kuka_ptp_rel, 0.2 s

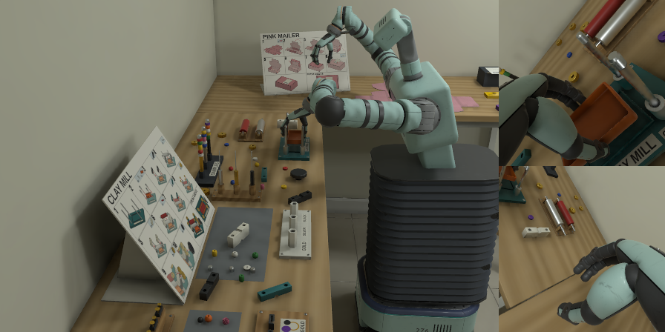R joints 9 94 53 118 145 -112 50, 400 -361 227, -1 0 -100, 91 42 0, 39, tips 12 13 104, 20 65 105, 6 65 105. L joints 109 52 -77 123 94 -104 127, 504 44 59, 0 0 -100, -100 4 -1, 50, tips 12 -8 105, 20 -71 106, 5 -71 105. Torso joints 127. Base. Camera 474 1831 783, 10 -90 -43, -99 -10 -2

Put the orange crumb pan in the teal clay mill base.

R: PTP_REL {A1 -0.02, A2 -0.06, A3 0.03, A4 0.00, A5 0.01, A6 -0.05, A7 -0.01}
R: GRIP(39.3)
L: PTP_REL {A1 -1.18, A2 -0.92, A3 -1.16, A4 -0.16, A5 -1.87, A6 0.05, A7 1.12}
L: GRIP(35.5)
